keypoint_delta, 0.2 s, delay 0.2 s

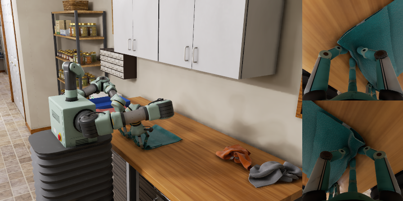R -50 746 1605, 22 97 14, -81 26 -53, 26, tips 0 -19 147, 19 11 147, -18 11 147. L -153 747 1764, 21 97 15, 81 -26 53, 27, tips 0 22 146, 19 -11 146, -18 -11 146. Base. Camera 765, 0 28 96, 100 -1 0

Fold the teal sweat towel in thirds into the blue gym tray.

R501504501490502493531491519t500509500i494496500m506496500 L502503501498499499519496514t500492500i494503500m505503500 B500500500
